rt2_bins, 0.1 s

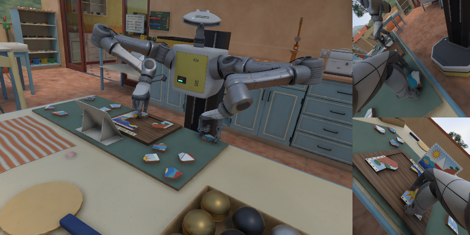R 497 -14 39, -2 1 -100, 95 31 -2, 29, tips 13 18 134, 17 79 136, 7 48 74, -11 45 65. L 460 333 26, 0 -2 -100, 11 99 -2, 38, tips 12 -13 134, 17 -88 135, 6 -47 80, -11 -43 71. Base. Camera 1250 690 444, -77 -52 -37, -58 81 8

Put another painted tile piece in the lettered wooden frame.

0 128 127 128 128 128 128 220 128 128 128 128 128 128 128 128 128 128 128 128 128 128 128 128 128 128 161 128 128 128 128 128 128 128 128 128 128 128 128 128 128 128
